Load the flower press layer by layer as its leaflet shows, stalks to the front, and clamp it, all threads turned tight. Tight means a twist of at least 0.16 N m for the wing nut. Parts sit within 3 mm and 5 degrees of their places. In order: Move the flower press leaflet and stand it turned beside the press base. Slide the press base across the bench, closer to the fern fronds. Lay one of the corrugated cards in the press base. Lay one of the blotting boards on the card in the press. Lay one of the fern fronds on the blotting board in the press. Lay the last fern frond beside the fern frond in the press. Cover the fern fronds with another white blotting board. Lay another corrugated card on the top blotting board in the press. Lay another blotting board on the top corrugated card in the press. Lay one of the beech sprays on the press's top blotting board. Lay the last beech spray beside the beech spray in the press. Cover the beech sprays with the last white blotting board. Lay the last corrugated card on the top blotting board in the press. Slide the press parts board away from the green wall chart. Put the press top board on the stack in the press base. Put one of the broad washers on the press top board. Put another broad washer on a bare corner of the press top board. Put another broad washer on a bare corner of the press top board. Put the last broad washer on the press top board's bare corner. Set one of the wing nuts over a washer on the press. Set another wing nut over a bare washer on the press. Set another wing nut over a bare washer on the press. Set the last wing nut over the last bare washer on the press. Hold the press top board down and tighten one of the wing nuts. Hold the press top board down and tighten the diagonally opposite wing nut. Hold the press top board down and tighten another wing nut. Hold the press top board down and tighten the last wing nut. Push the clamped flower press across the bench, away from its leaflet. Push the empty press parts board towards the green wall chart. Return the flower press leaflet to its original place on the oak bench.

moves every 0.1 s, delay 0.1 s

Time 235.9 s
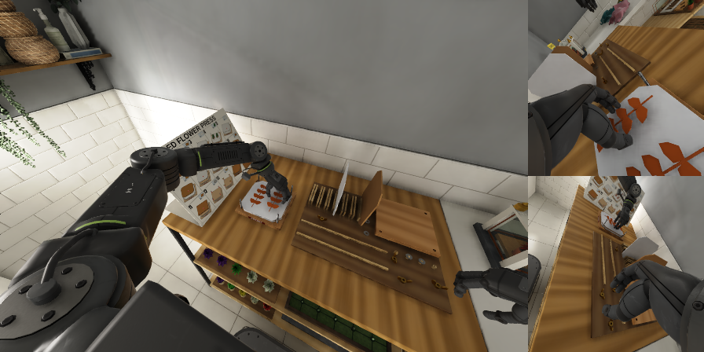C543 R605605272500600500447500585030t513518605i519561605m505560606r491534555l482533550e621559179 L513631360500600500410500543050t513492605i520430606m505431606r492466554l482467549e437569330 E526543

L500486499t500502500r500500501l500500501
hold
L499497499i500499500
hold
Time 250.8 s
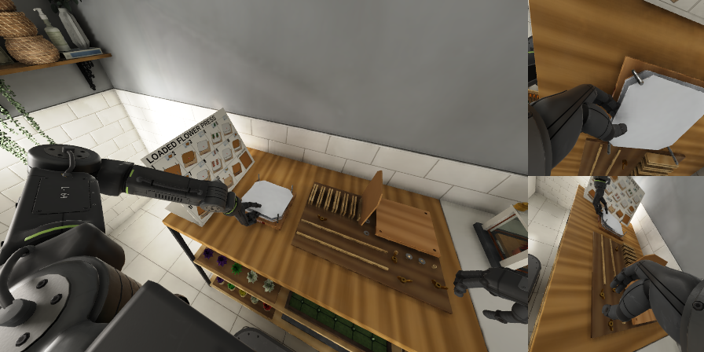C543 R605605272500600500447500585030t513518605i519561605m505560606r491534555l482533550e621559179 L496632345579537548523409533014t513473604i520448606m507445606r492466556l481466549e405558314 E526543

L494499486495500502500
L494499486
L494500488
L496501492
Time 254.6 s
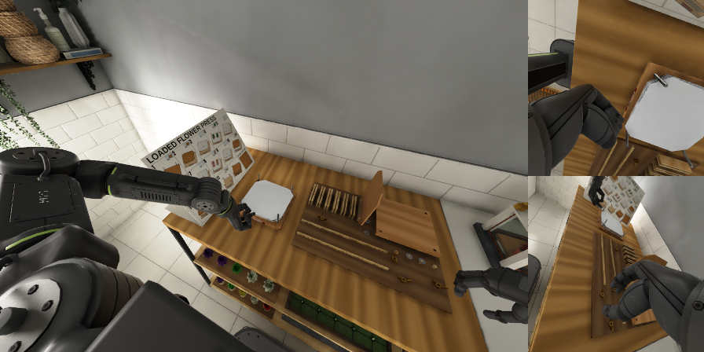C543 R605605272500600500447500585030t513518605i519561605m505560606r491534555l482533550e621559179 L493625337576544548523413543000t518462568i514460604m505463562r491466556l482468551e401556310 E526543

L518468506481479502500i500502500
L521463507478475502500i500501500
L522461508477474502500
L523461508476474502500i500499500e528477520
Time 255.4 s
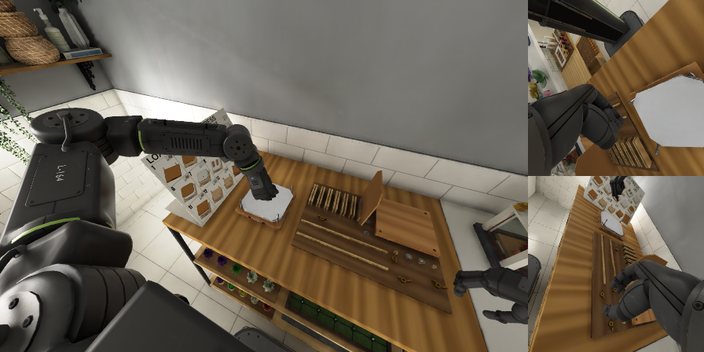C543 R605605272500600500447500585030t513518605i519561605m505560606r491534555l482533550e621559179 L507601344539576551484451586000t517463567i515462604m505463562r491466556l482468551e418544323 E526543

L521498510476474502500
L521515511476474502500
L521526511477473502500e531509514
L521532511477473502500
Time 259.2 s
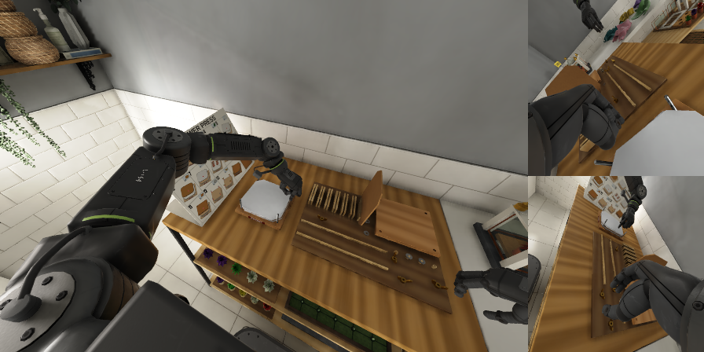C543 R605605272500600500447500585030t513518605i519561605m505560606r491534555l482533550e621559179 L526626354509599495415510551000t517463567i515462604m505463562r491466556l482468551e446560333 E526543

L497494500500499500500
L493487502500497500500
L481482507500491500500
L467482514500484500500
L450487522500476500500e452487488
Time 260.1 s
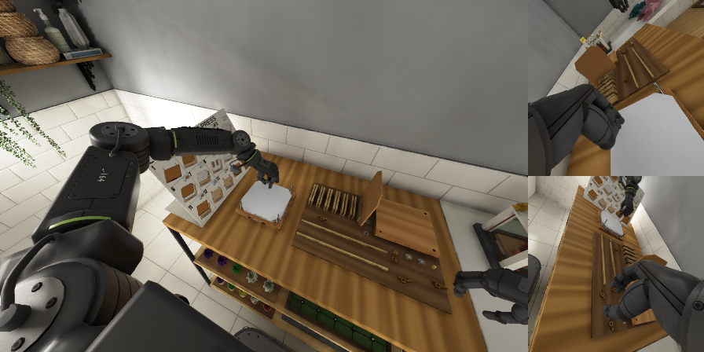C543 R605605272500600500447500585030t513518605i519561605m505560606r491534555l482533550e621558179 L501620367510600499401510510000t517463567i515462604m505463562r491466556l482468551e419554324 E526543

L446511523500473500500
L463516516500482501500e484503490
L478516509500489501500e493503496
L490511504e499502500
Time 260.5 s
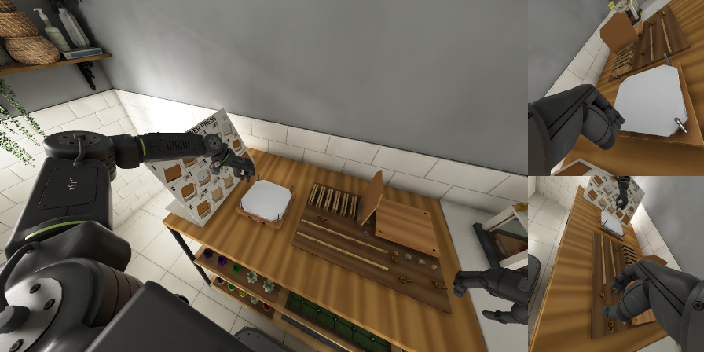C543 R605605272500600500447500585030t513518605i519561605m505560606r491534555l482533550e622558179 L483624375510600502403510479000t517463567i515462604m505463562r491466556l482468551e411555319 E526543

Le500501500
hold
hold
hold
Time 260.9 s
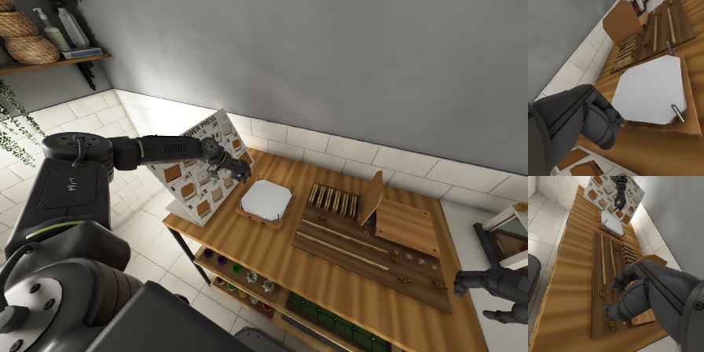C543 R605605272500600500447500585030t513518605i519561605m505560606r491534555l482533550e621558179 L482626375509600502403509476000t517463567i515462604m505463562r491466556l482468551e411555319 E526543

hold
L500508499
L501517499
L501523499500500499500
L500523499
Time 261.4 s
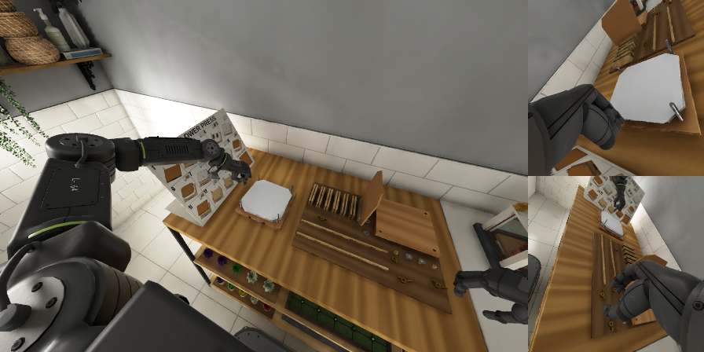C543 R605605272500600500447500585030t513518605i519561605m505560606r491534555l482533550e621558179 L482630375509600502403509477000t517463567i515462604m505463562r491466556l482468551e412558320 E526543

L501517498
L502510497
L504504497
L505501497
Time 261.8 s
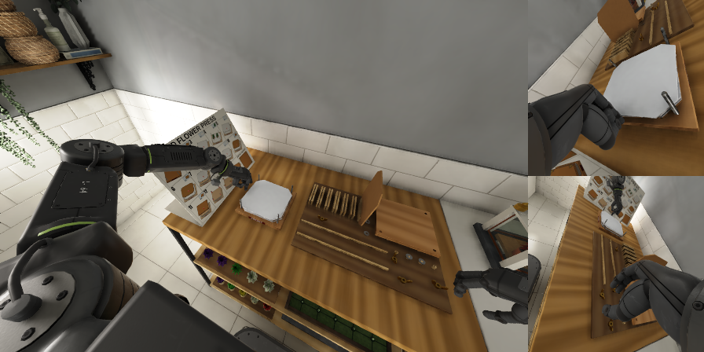C543 R605605272500600500447500585030t513518605i519561605m505560606r491534555l482533550e621558179 L483636375510599502403510477000t517463567i515462604m505463562r491466556l482468551e413560320 E526543

L504500497
L503499497
L500499499
L498497500
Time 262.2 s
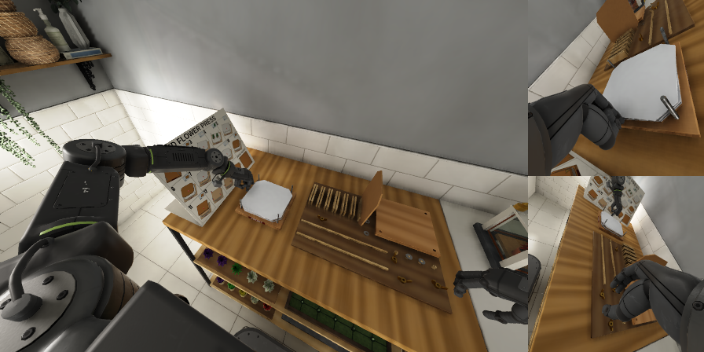C543 R605605272500600500447500585030t513518605i519561605m505560606r491534555l482533550e621558179 L484636374510599502403510476000t517463567i515462604m505463562r491466556l482468551e414560320 E526543

L496491501
L495483501
L496476501e495486498
L497474500
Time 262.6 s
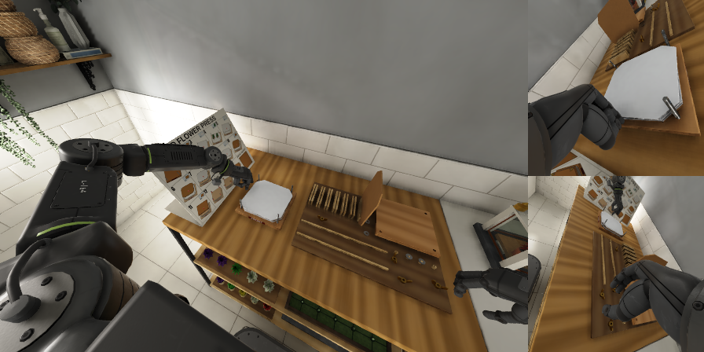C543 R605605272500600500447500585030t513518605i519561605m505560606r491534555l482533550e621558179 L483632375510599503403510476000t517463567i515462604m505463562r491466556l482468551e412558319 E526543

L498480500
L499490499
hold
hold
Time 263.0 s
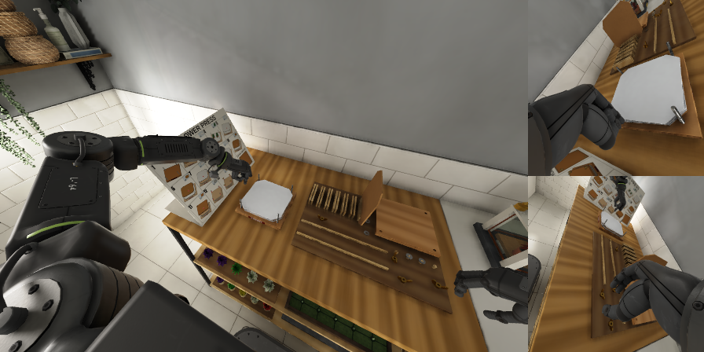C543 R605605272500600500447500585030t513518605i519561605m505560606r491534555l482533550e621558179 L482626375510599503403510477000t517463567i515462604m505463562r491466556l482468551e411555319 E526543

L500496499
L500492499
L499488499
L499486499
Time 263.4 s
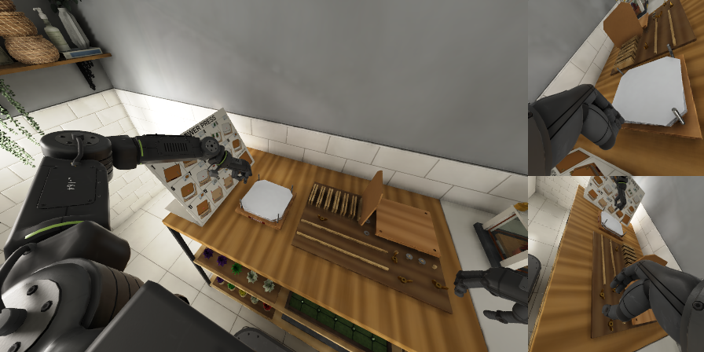C543 R605605272500600500447500585030t513518605i519561605m505560606r491534555l482533550e621558179 L482624375510599502403510476000t517463567i515462604m505463562r491466556l482468551e411554318 E526543

L499486499
L500488499
L500492499
hold
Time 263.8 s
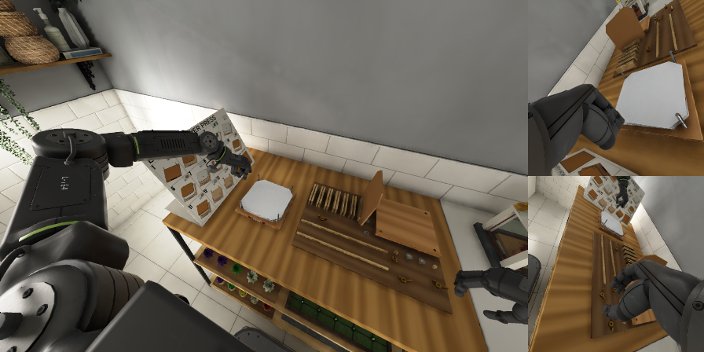C543 R605605272500600500447500585030t513518605i519561605m505560606r491534555l482533550e621558179 L482620375510599502403510477000t517463567i515462604m505463562r491466556l482468551e410553318 E526543

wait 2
Li500499500
Lt500500507i499492503m500500504
Lt499507524i499477504m499496519
Lt496527536i502461503m499477537
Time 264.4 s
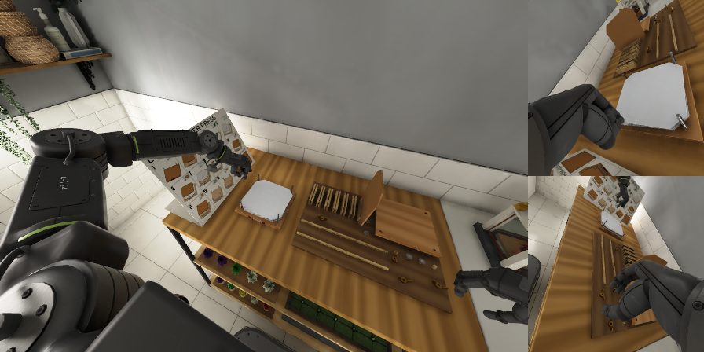C543 R605605272500600500447500585030t513518605i519561605m505560606r491534555l482533550e621558179 L482620375510599502403510477000t517463575i514455606m504464568r491466556l482468551e410553318 E526543

Lt496542529i504460500m501456537
Lt497541513m503457523
Lt499524501i502484496m500469507
Lt499511498i502491497m500484500
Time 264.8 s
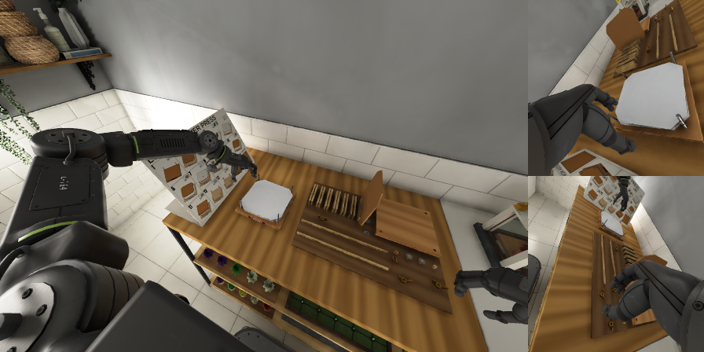C543 R605605272500600500447500585030t513518605i519561605m505560606r491534555l482533550e621558179 L482620375510599502403510477076t513506604i518417606m506418606r491466556l481468551e410553318 E526543

hold
hold
Lt500501500
Li501496499
hold
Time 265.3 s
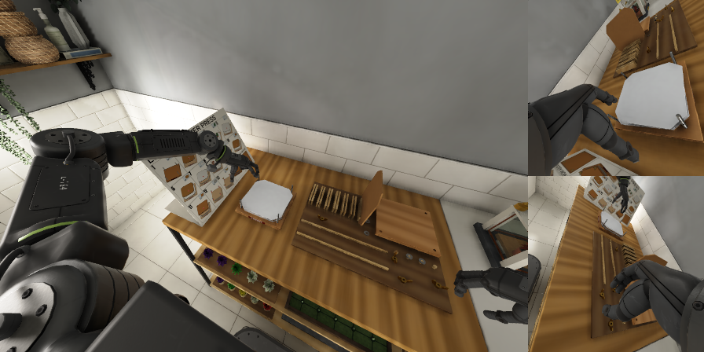C543 R605605272500600500447500585030t513518605i519561605m505560606r491534555l482533550e621558179 L482620375510599502403510477081t512511603i519414605m505411605r491466556l481468551e410553318 E526543

hold
hold
hold
Le499505500
Re499500501 Le498512499
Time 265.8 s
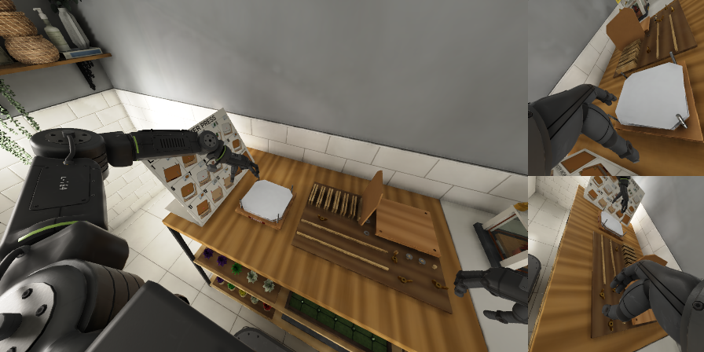C543 R605605272500600500447500585030t513518605i519561605m505560606r491534555l482533550e621558179 L482620375510599502403510477081t512510603i520411604m505411605r491466556l481468551e410553318 E526543

Re500499501 Le497516498
Le497517497
Le498518497
Le498518497
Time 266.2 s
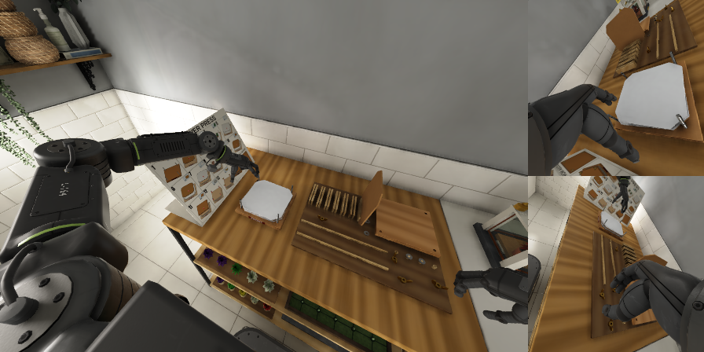C543 R605605272500600500447500585030t513518605i519561605m505560606r491534555l482533550e621559179 L483620375510599502403510477081t512510603i520411604m505411605r491466556l481468551e408559317 E526543

Le499515498
hold
hold
hold
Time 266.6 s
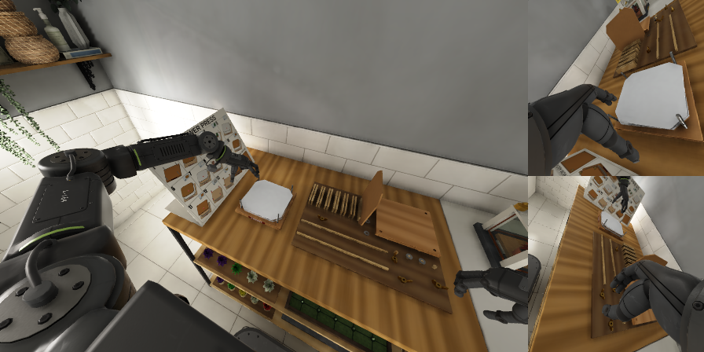C543 R605605272500600500447500585030t513518605i519561605m505560606r491534555l482533550e621559179 L482620375510599502403510477081t512510603i520411604m505411605r491466556l481468551e408563316 E526543

hold
L507492498501501500500t500491501i500505501m500506500l501499500
L516483496502502500500t500485501i500510501m500511500
L531469492504505501500t500485501i500512501m500513501
L543457489506507501500t500488500i500508499m500513500
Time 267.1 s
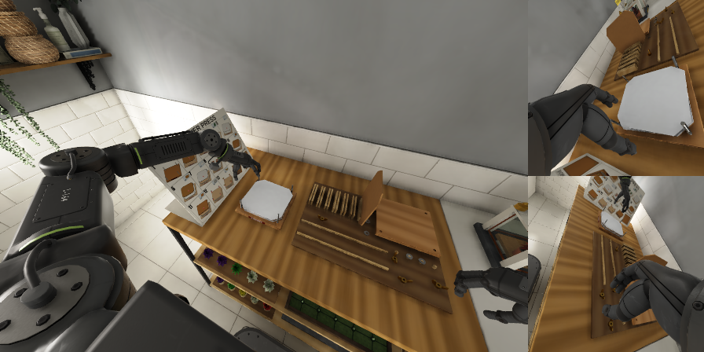C543 R605605272500600500447500585030t513518605i519561605m505560606r491534555l482533550e621559179 L488615374510599504403510479064t513497605i520421606m505421605r491466556l482467551e409561317 E526543

L553448487507509501500t500488500i500508499m500512500
L557444486508509500500t500486500i500510500m500512500
L559442486508509500500t500487500i500512500m500512500
L559441486509510500500t500489500i500512500m500512500
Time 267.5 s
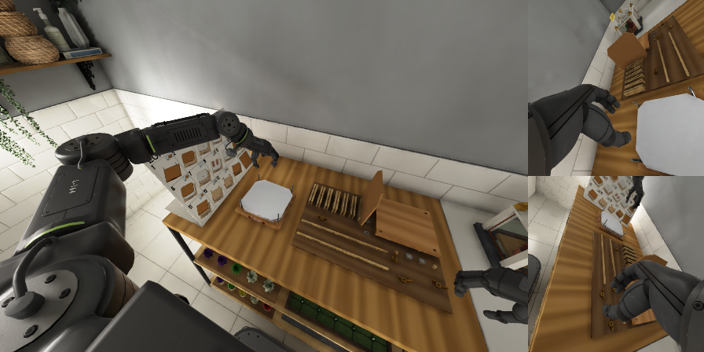C543 R605605272500600500447500585030t513518605i519561605m505560606r491534555l482533550e621559179 L507595370509599513401511491036t512483605i520433606m505436605r491466556l482467551e418556323 E526543

L560441486508510500500t500495500i500512500m500511500
L560442486508510500500t500497500i500506500m500505500
L560449485508510500500t500497500i500506500m500503500e552473515
L561460485509510500500t501495499i500502499m500502499r500500499l500500499
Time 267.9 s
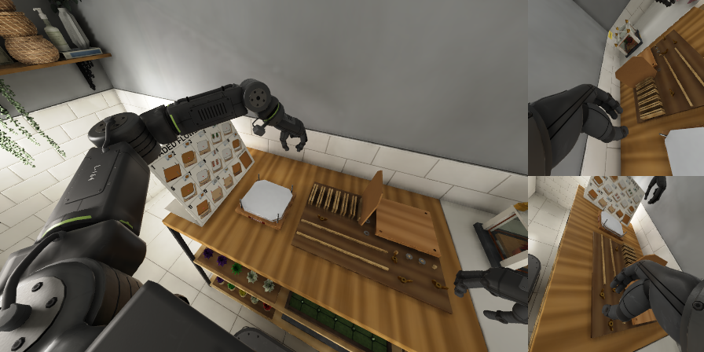C543 R605605272500600500447500585030t513518605i519561605m505560606r491534555l482533550e621559179 L529575366511597521401510505020t512477605i520444606m505445605r491466556l482467551e435548330 E526543

L564482484510510501500t500499500i500503500m500501500
L567504484510511500500t500499500
L569523484510512500500t500501500
L570534484510512500500r500500501e562512500
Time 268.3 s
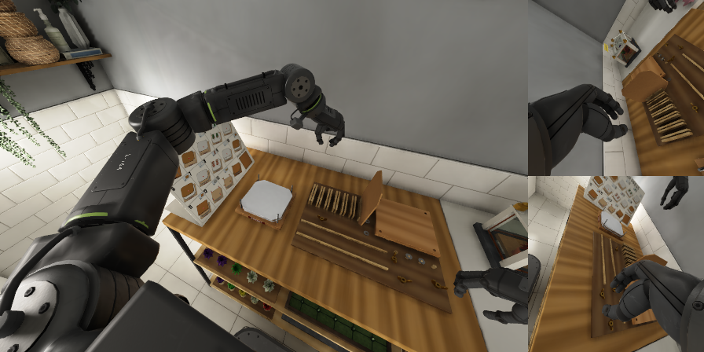C543 R605605272500600500447500585030t513518605i519561605m505560606r491534555l482533550e621559179 L554573361513594530402507519016t513475604i520446606m505446605r491466555l482467550e456546333 E526543

L571540483511512500500e564514495
L570541483511511500500e564517489
L568540483510511499500e564522484
L563537485510510499500e563521479
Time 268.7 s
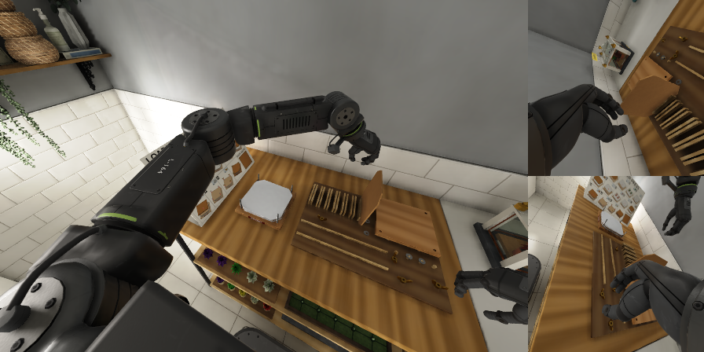C543 R605604272500600500447500585030t513518605i519561605m505560606r491534555l482533550e621559179 L579587355517590539406503534016t513475604i520447606m505446605r491466556l482467550e479551330 E526543

L549530488508509499500
L534522491506506499500
L517512495504503499500
hold
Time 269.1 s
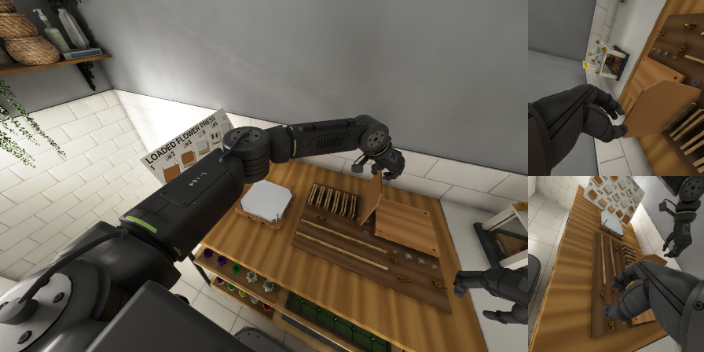C543 R605605272500600500447500585030t513518605i519561605m505560606r491534555l482533550e620559179 L594596352520587544409500542016t513475604i520447606m505446605r491466556l482467550e493556324 E526543

hold
hold
L498500500500500500500
hold
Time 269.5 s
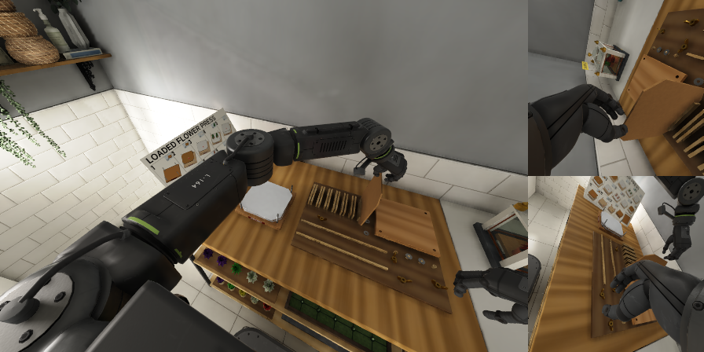C543 R605605272500600500447500585030t513518605i519561605m505560606r491534555l482533550e621559179 L595596352521587545409500542016t513475604i520447606m505446605r491466556l482467550e494556323 E526543

hold
L502502498501500502500
L505506497502500504500
L505512497502500504500
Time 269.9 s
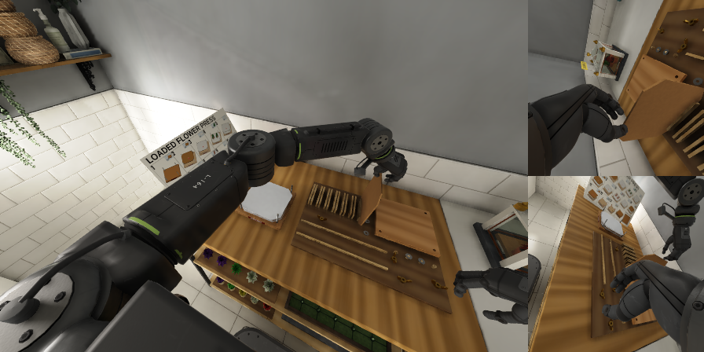C543 R605605272500600500447500585030t513518605i519561605m505560606r491534555l482533550e621559179 L596597352519587546409497542016t513475604i520447606m505446605r491466556l482467550e496556322 E526543

L502517498
L499518499
L497516500
hold
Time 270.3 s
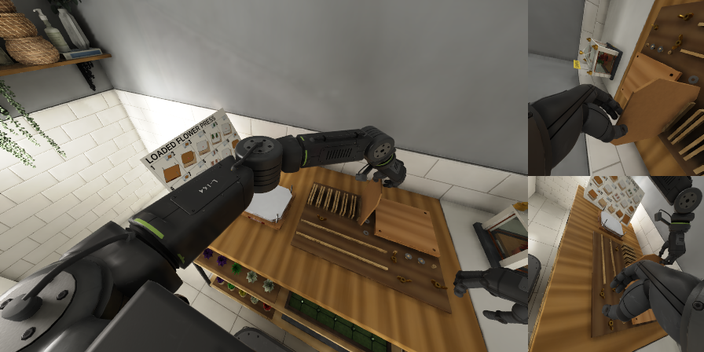C543 R605605272500600500447500585030t513518605i519561605m505560606r491534555l482533550e621559179 L596603352517587547409495542016t513475604i520447606m505446605r491466556l482467550e498559321 E526543

L497504499
hold
hold
hold
hold
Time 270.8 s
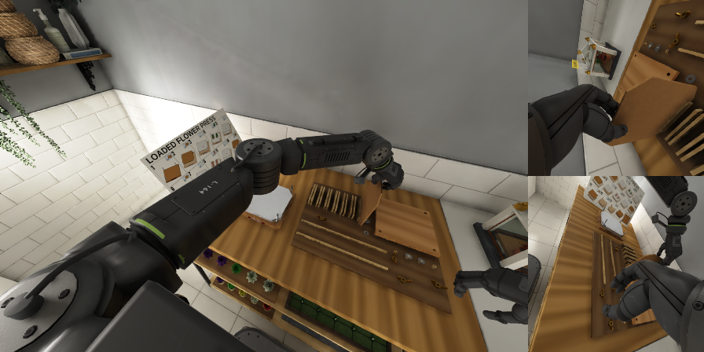C543 R605605272500600500447500585030t513518605i519561605m505560606r491534555l482533550e621559179 L596605352517587547409495542016t513475604i520447606m505446605r491466556l482467550e498560321 E526543

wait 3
Lt500496500i500506500m500505500
hold
L497499500t500496500i500507499m500506499
Lt500496500i500507499m500506499
L498499499t500496500i500506500m500505500
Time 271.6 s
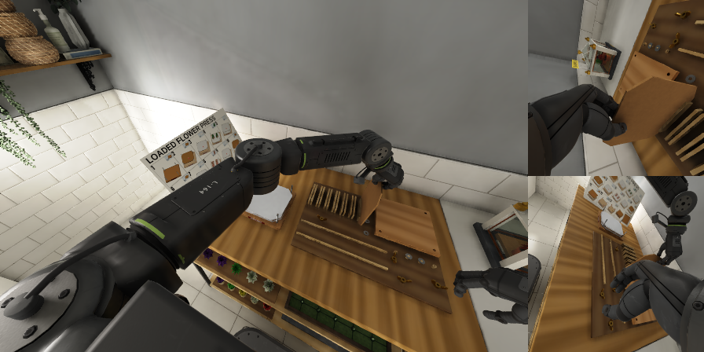C543 R605605272500600500447500585030t513518605i519561605m505560606r491534555l482533550e621559179 L596605352517587547409495542006t513471604i520453605m505452605r491466556l482467550e497560321 E526543

Lt500496500m500504500
Lt499500500i499501499
Lt501492497i498505497m500502498r500500499
Lt502484493i498508496m499505496r500500497l500500498
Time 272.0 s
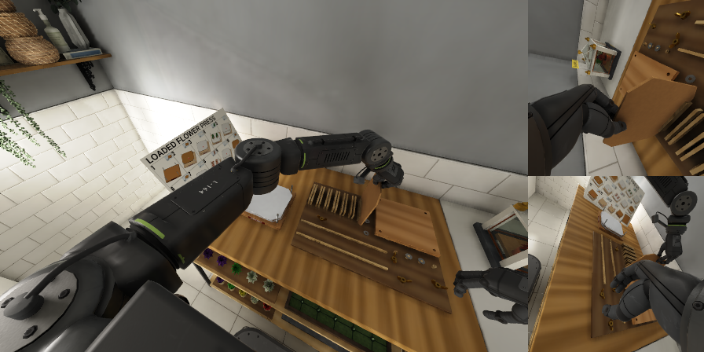C543 R605605272500600500447500585030t513518605i519561605m505560606r491534555l482533550e621559179 L596605352517587547409495542002t512471605i520457606m505456605r491466556l482467550e498560321 E526543

Lt503477490i498508495m499507495l501500498
Lt503478491i498508496m499506497
Li497510495m500507497r500500498l501499498
Lt502480492r500500498
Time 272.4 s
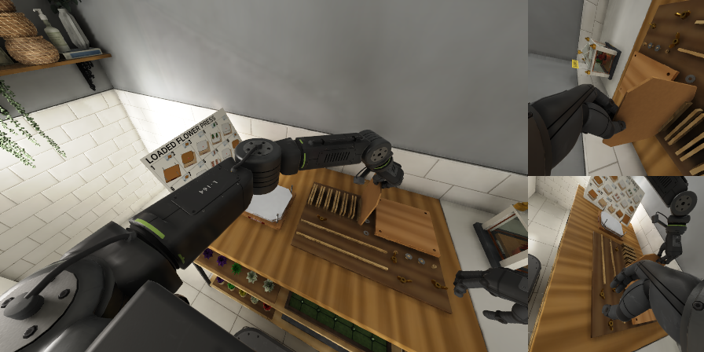C543 R605605272500600500447500585030t513518605i519561605m505560606r491534555l482533550e621559179 L596605352517587547409495542000t513468604i520457605m504457604r492466553l483467548e497560321 E526543

Lr500500498l500500498
hold
Lm499508496r500500498l500500498
L498496499
L498492499
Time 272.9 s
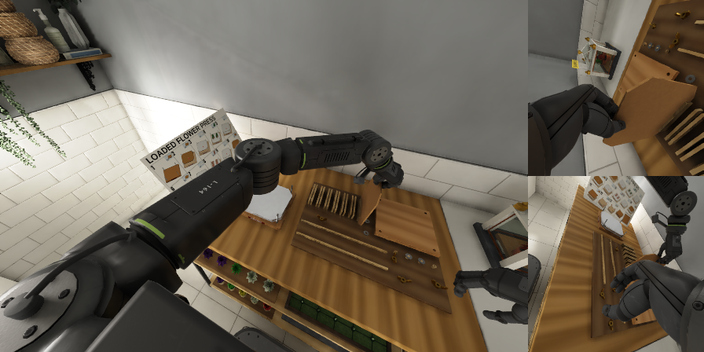C543 R605605272500600500447500585030t513518605i519561605m505560606r491534555l482533550e621559179 L596605352517587547409495542000t513468604i520457605m506457604r492466550l482466545e497560321 E526543

L498480499r500499498l500499499
L498465499
L498448499
L498434499e506465496
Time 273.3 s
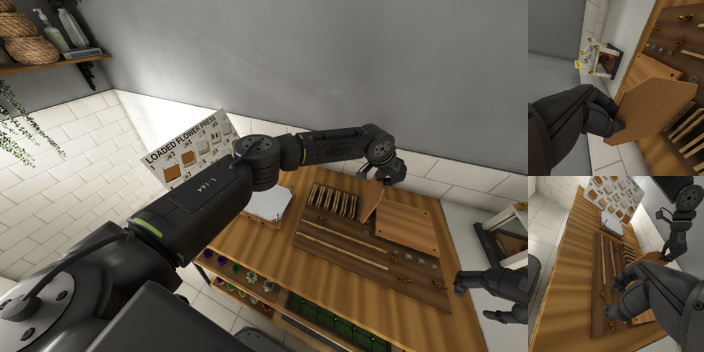C543 R605605272500600500447500585030t513518605i519561605m505560606r491534555l482533550e621559179 L596596352517587547409495542000t513468604i520457605m506457604r492465548l482465544e497555321 E526543

L497427499501501500500e506461493
L495426499502501501500r500499499l500499499e507461490
L487440498505504502500e496469496
L474462497509509503500
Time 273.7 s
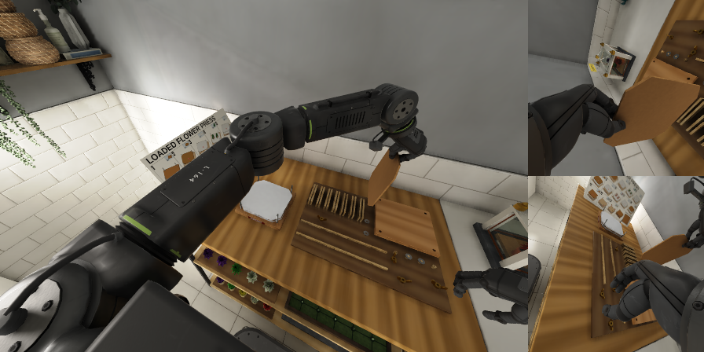C543 R605605272500600500447500585030t513518605i519561605m505560606r491534555l482533550e621559179 L595571352517586548410494543000t513468604i520457605m506456604r492465548l482465543e498542320 E526543

L459489497515514505500
L447512497520519507500
L439528496523521508500
L435535495524523509500e434507521
